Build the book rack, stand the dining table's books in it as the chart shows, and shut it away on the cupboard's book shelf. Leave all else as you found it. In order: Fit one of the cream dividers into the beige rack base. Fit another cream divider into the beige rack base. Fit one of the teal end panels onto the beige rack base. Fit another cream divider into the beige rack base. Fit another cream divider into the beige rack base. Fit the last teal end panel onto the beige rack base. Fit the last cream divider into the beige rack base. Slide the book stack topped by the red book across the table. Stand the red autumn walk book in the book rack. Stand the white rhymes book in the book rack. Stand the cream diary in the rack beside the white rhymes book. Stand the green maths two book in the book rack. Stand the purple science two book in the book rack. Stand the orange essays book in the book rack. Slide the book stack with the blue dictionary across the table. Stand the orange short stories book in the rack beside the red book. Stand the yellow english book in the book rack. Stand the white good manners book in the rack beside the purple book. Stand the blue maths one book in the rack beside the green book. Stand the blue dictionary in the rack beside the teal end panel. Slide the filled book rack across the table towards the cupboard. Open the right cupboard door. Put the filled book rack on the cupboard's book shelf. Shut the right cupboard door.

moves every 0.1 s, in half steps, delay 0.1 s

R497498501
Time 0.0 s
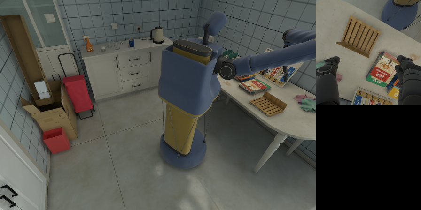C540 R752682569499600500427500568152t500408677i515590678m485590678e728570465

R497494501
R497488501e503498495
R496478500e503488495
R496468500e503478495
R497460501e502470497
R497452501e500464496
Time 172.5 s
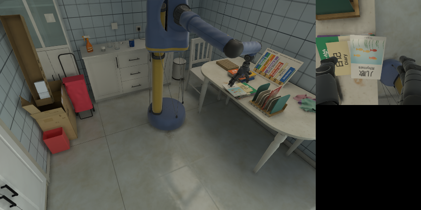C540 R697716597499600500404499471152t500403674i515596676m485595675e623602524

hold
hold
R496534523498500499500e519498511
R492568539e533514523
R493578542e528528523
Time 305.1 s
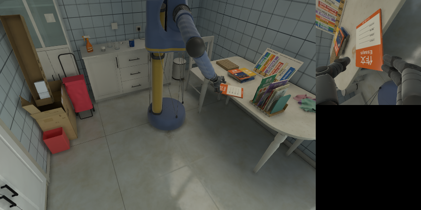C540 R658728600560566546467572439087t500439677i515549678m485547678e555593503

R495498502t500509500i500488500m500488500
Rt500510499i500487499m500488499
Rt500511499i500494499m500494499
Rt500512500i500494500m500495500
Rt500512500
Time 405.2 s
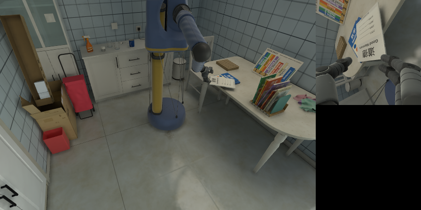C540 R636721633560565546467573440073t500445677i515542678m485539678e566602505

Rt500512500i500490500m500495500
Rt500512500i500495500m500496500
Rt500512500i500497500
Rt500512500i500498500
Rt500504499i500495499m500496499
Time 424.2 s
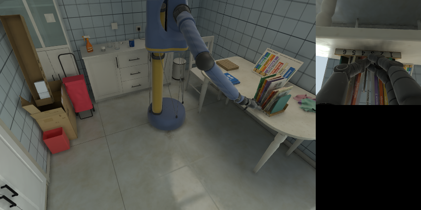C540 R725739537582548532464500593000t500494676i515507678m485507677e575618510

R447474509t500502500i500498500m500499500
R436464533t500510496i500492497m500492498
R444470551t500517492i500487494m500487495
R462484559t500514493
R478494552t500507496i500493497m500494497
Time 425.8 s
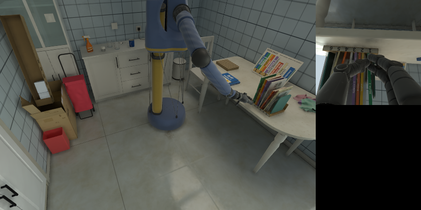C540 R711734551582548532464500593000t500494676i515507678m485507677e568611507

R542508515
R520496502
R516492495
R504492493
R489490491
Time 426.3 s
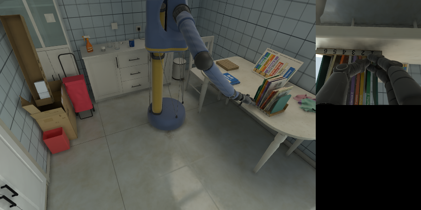C540 R719739552582548532464499593000t500493676i515507678m485506676e574617509

R469480490
R455468486
R455466486
R468476491
R483486497
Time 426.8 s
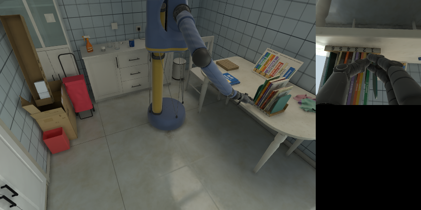C540 R711733549582548532464500593000t500493676i515507678m485507677e568611507

R493492501
hold
R497496501
hold
hold
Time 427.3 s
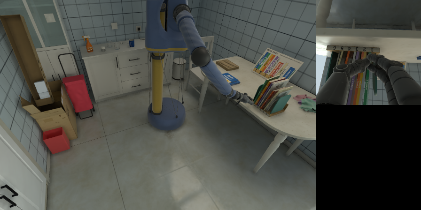C540 R710733548582548532464499593000t500493676i515507678m485507677e566609506

hold
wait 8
R486476541494500510500t500492503i500509502m500509503
R474454579490500522500t500452508i500549506m500546505
R466442600490500526500t500414498i500585496m500585496
R464448601490498529500t500412484i500585486m500585487
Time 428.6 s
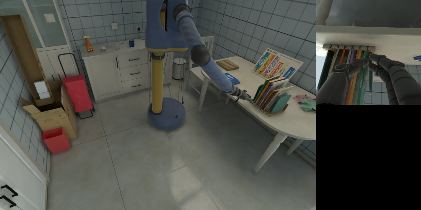C540 R708729556578555530464500593020t500478681i515521682m485521681e565604505

R465456602490498529500t500445481m500555485
R466464605490498531500t500471484i500530485m500531485
R467478608490498531500t500490493i500515490m500515490
R468486610490496531500t500494495
R468492613490496529500t500497497e568532513
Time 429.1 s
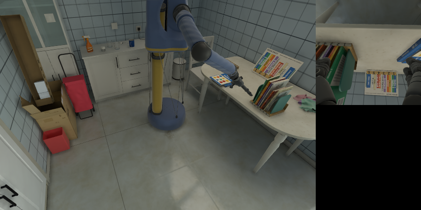C540 R698720581562575524464500593152t500388664i515610665m485611665e566601505

R468496610488498530500t500497498
R468498610488498530500t500499499
R467500612490498531500
R467500612490500531500
R468498613488500530500e642548562
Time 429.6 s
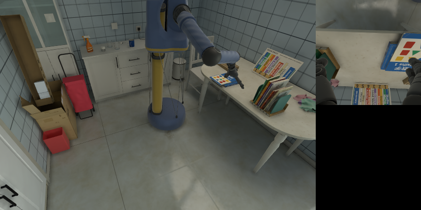C540 R690719606543588518462500592152t500385660i515613663m485613663e588612511

R468498613488498530500e652542577
R468500613488498530500e652540585
R468502610487500532500e650538596
R469500609488500530500e645526605
R472498599490498526500e632498600
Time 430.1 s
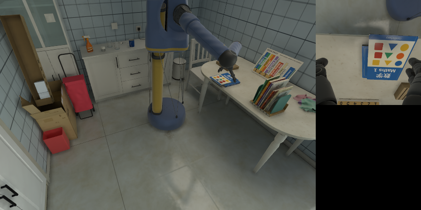C540 R680720637518598509461499592152t500385660i515613663m485613663e624623531

R474498582490498522500e615470585
R481498558493500517500e586456563
R486500541495500513500e561460543
R491498525e536468525
R495496513e520476514
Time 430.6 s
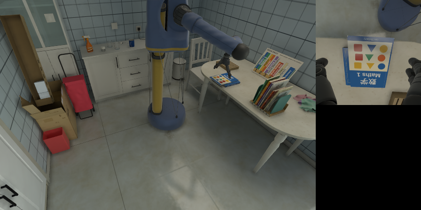C540 R674721655502600502460499592152t500385660i515613663m485613663e650617551

R497498505499500502500e507488504
hold
hold
hold
hold
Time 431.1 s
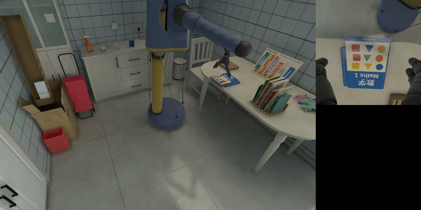C540 R673721656500600501460499592152t500385660i515613663m485613663e654614553

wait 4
R522524510e515486513
R544548520e535472531
R555560524e546464544
R553556523498498499500e543470545
R541550516e529490535
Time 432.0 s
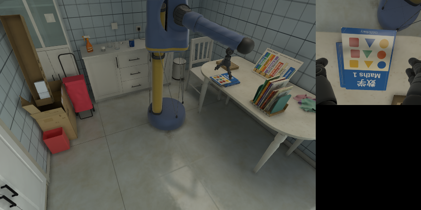C540 R679728659499600501460499592152t500385660i515613663m485613663e661609560

R526544510e512514520
R509538505e500526509
R502532501e496522503
R499518502
hold
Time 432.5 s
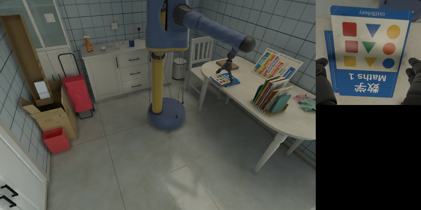C540 R687741662499600500460500591152t500385660i515613663m485613663e665611566

R498498503
Rt500503503i500495503m500495503
R497498501t500511509i500488509m500488509
Rt500512509i500488509m500488509
Rt500512509i500488508m500488508
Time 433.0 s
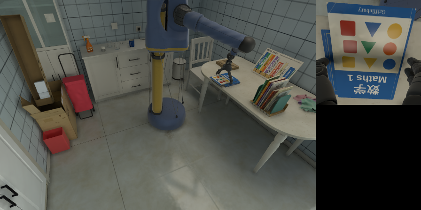C540 R687742662500600500460500591152t500389664i515608666m485608666e665611566

Rt500507505i500493505
Rt500501500i500499500m500499500
Rt500502500i500499500m500499500
R498498499502492501500
R497496496500482500500t500506504i500495503m500495503
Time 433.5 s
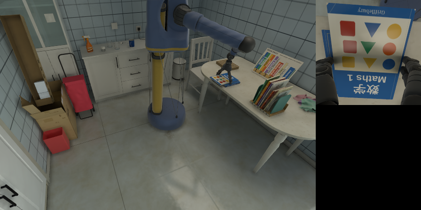C540 R687742662500600500460500591152t500396669i515601672m485601672e665611566

R496496495500472500500
R494498494500466500500m500496502
R493498492500462500500
R495498493500460500500m500497501
R494498494500460500500
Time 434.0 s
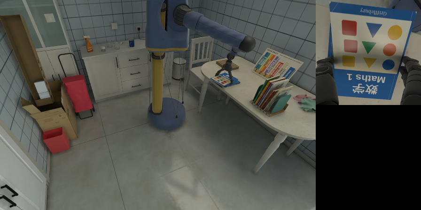C540 R687742660500600500439500579152t500397670i515600672m485599673e664609565

R496498495500462500500e500486496
R494498494500462500500
R495498493500462500500
R495500493499462502500
R495500493499462502500
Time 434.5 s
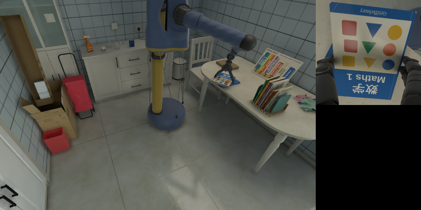C540 R686742658500600500416500553152t500397670i515600672m485599672e664606564

R495498493500462500500
R495498493500462500500
R495498493500462500500e498488495
R495498493500462500500e498486495
R495500493500462500500
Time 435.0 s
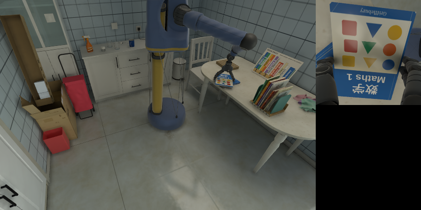C540 R685742655500600500403500522152t500397670i515600672m485599672e664604563

R495498493500462500500
R495498493500462500500
R495498493500462500500
R495498493499462502500
R495498493499462502500
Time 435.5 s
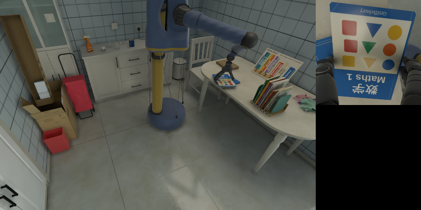C540 R684742653500600500401500488152t500397670i515600672m485599672e664601562

R495498493500462500500e499488497
R495500493500462500500e498488495
R495498493500462500500e499488497
R495498493500462500500
R495500493500462500500
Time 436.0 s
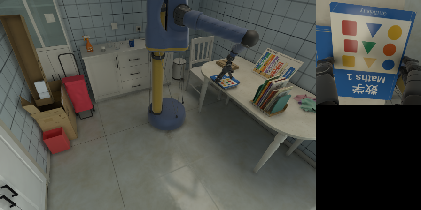C540 R683742650500600500410500456152t500397670i515600673m485599672e664598561

R495500493499462502500
R495498493499464502500
R497498494500468500500
R496498495500478500500
R497498498498488499500
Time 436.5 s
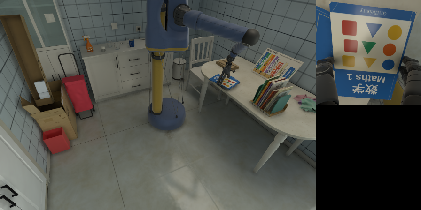C540 R682742648500600500429500429152t500397670i515600673m485599672e663596560

hold
hold
R498500499499484502500
R496500495499468502500
R495498493500462500500e499486497
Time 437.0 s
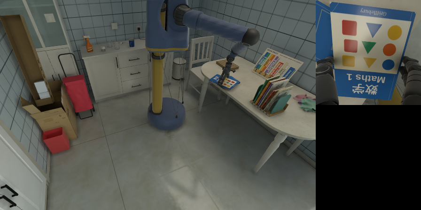C540 R682742647500600500436500423152t500397670i515600673m485599672e663595560

R493498492500462500500
R493498492499462502500
R494498494499462502500e489512487
R496500495500466500500e481526480
R496500495498474499500
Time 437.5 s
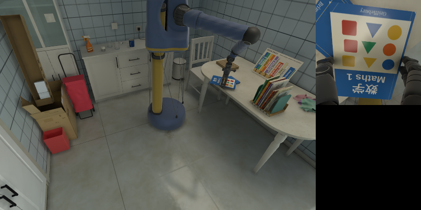C540 R681742645500600500465500406152t500397670i515600673m485599672e662593558

R496498495498480499500
R498498499500486500500
R498500499500492500500
hold
hold
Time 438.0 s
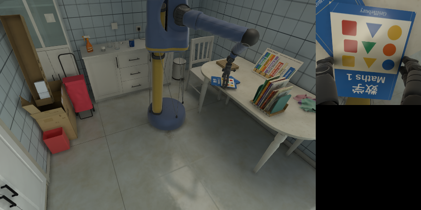C540 R681742644500600500481500402152t500396670i515600673m485599672e661595556

Rt500504502i500498501m500498501
Rt500501500i500499500m500499500
Rt500499499i500501499m500501499
Rt500498499i500502499m500502499
Rt500497498i500504498m500504498
Rt500496497i500505497m500505497
Rt500491492i500511492m500512492
Rm500509493
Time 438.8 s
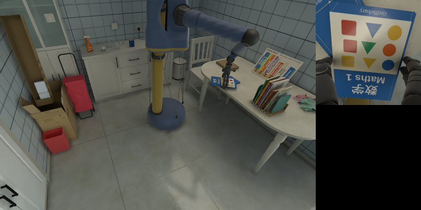C540 R681742644500600500481500402152t500393667i515604670m485603670e661595557

Rt500496496i500506495m500506495
hold
R496490503t500505504i500498500m500495504
R490458501501500498500t500512509i500490507m500488509
R483430497505502496500t500511509i500489508m500488509
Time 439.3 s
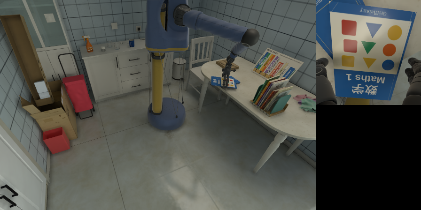C540 R681742644500600500481500402152t500387662i515612664m485611664e661594556

R469438494513508489500t500511508i500488509m500488508
R455464491521514482500t500511507i500488508m500488507
R445484487525516480500t500512506i500488507m500488505
R443486486526516478500t500510504i500487504m500489503
R442488488527516476500t500508502i500488502m500489501
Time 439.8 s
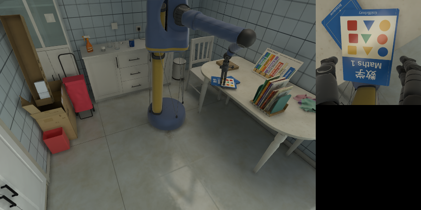C540 R672730642512599513474515405152t500405675i515594676m485591677e644592538

R441488490529516477500i500488500m500487500
R440488489529516477500t500504500i500488500m500488500e334526411
R441488490527516476500t500508500i500488500m500488500
R441488490527516476500t500510500i500488500m500488500
R440488489529516477500t500510499i500488500m500488500
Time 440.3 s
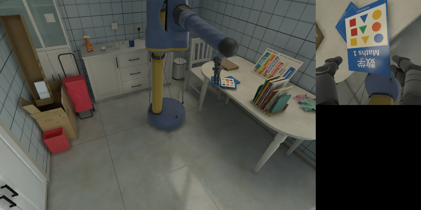C540 R660727640531590530467540415137t500415677i515576678m485574678e607599516

R441488487530518476500t500509499i500488500m500488500
R443490486528518475500t500508500i500488500m500488500
R451492489524514477500t500509500i500488500m500488500
R459492491520512481500t500510500i500488500m500488500
R471494495515508486500t500511500i500488500m500488500
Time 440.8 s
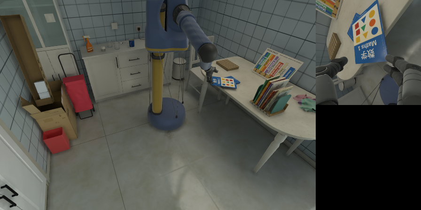C540 R645723637554572544466567434100t500432677i515555678m485553678e576603507

R477496496510506490500t500511500i500488500m500488500
R487498499506504494500t500510500i500488500m500488500
R491498500t500510500i500488500m500488500e480502498
Rt500511500i500488500m500490500
Rt500512500i500495500m500495500
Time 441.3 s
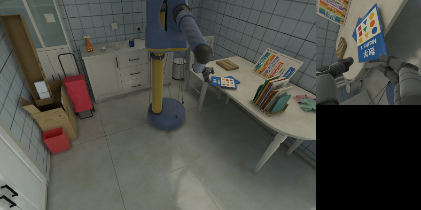C540 R641722635561564547468574441065t500448677i515537678m485535678e570605506

R499498502501500498500t500512500i500495500m500497500
Rt500512500
Rt500501500i500499500
Rt500505499i500494499m500494499
R497502505502502497500t500501500i500499500m500499500
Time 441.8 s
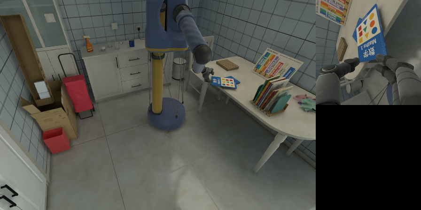C540 R640722635562563547468575442042t500465677i515529678m485529678e569605506

R493514505510508490500t500505500
R490526506519516483500t500505500
R485532506523518479500t500506498i500496499m500497499
R485530506524518477500t500502500i500501500m500501500
R485530506525520475500
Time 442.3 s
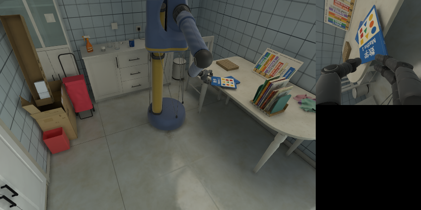C540 R640726636569554548470582451035t500469676i515527678m485527678e573616509

R487530507524520477500
R486530508523520476500
R489530508523520476500
R492530509524520477500e492612555
R503530511524520477500e475612557
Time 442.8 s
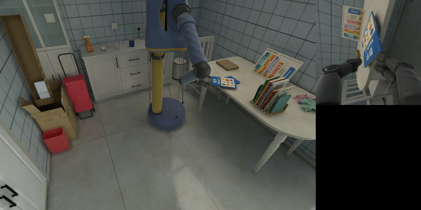C540 R637734637586525544483596477035t500470677i515528678m485528678e577642519

R522536517524520477500e462614563
R541536521521520480500e459606564
R550526521515514486500e467574550
R551514520508508493500e476544530
R552504518e483520513
